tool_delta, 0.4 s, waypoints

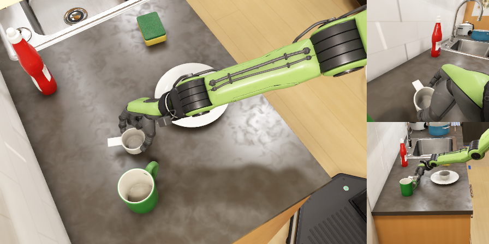R -163 797 379, -36 85 -39, -74 0 67, 36, tips 15 11 124, 15 81 125, 6 44 68, -10 40 60. Camera 843, -5 88 46, 100 5 0

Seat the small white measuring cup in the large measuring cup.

R508499454496500507485t500509499i501491499m500500496r500501497
